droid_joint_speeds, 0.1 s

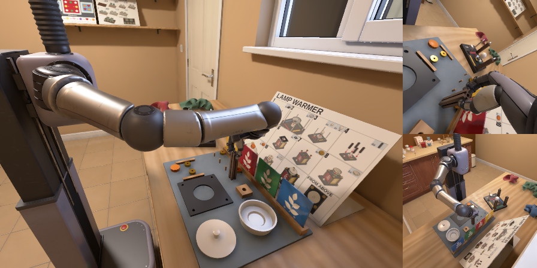R joints 76 55 105 62 -62 -86 -87, 530 -277 113, 0 0 -100, -1 100 0, 17, tips 12 24 105, 20 53 106, 6 53 106, -8 34 55. Torso joints 823. Base. Camera 232 -715 458, 33 82 -47, 93 -36 2

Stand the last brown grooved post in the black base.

[0.00, 0.01, 0.00, 0.01, 0.00, 0.00, 0.00, 0.99, 0.009, 0.056, -0.022, 0.000, -0.024, -0.002, 0.000, -0.023, -0.011, 0.000, 0.000, -0.020, 0.000, 0.000, 0.000, 0.00]
